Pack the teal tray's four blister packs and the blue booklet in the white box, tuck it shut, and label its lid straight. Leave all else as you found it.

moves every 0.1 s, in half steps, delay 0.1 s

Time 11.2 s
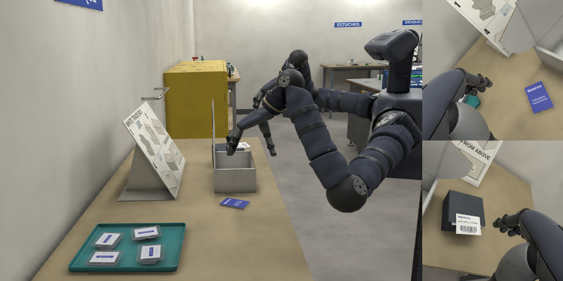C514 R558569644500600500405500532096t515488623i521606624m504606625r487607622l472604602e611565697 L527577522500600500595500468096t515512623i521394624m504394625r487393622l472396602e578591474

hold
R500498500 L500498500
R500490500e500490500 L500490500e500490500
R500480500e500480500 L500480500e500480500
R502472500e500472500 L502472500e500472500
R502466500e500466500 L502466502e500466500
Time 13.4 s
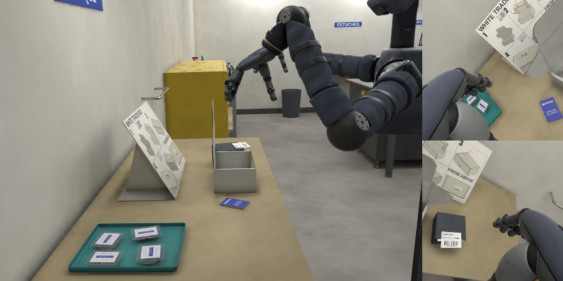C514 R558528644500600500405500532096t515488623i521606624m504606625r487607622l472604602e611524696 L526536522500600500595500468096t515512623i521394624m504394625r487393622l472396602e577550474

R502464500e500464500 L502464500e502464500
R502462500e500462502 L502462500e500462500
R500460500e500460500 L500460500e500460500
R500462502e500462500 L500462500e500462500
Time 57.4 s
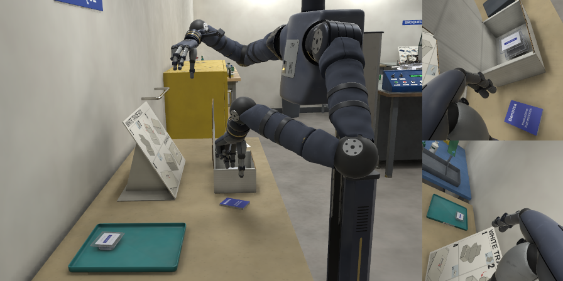C514 R477526610486594468463465414096t515488623i523606624m506606625r490540566l478539559e539519703 L512594530500600501536501407074t515498624i524409626m507408626r490460566l479461560e576561455

L413514440500468500500
L409516444500470500500
L405518446498468500500e467518520
L405518448498466502500
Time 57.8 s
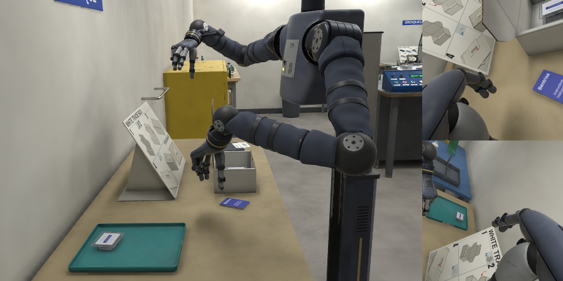C514 R477527611486594468463465414096t515488623i523606624m506606625r490540566l478539559e539519703 L492598516501600501557500418074t515498624i524409626m507408626r490460566l479461560e570562457

L408516450498466502500
L408516450500466500500
L405516448500466500500
L405516448498466502500
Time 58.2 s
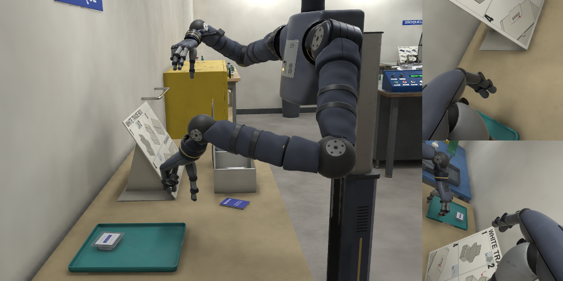C514 R477526611486594468463465414096t515488623i523606624m506606625r490540566l478539559e539519703 L471602505501600501576500435074t515498624i524409626m507408626r490460566l479461560e560565462

L405514448498466502500
L405514448498464502500
L406516450498464502500
L406516450498464502500
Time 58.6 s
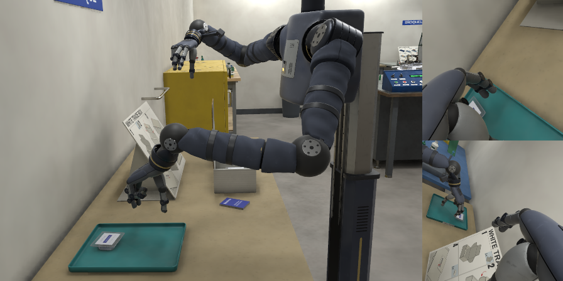C514 R477526611486594468463466414096t515488623i523606624m506606625r490540566l478539559e539519703 L450605493501600501591500458074t515498624i524409626m507408626r490460566l479461560e547564469

L405514448498464502500
L414514452498468502500
L447508473498480500500
L482502493
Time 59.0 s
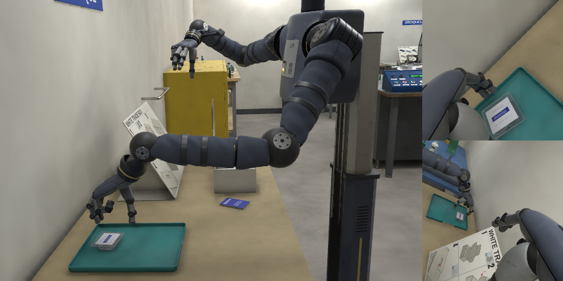C514 R477527611486594468463466414096t515488623i523606624m506606625r490540566l478539559e539519703 L431608483501600501598499481074t515498624i524409626m507408626r490460566l479461560e533560476

hold
hold
L502526500t500501500i500499500
L500550498
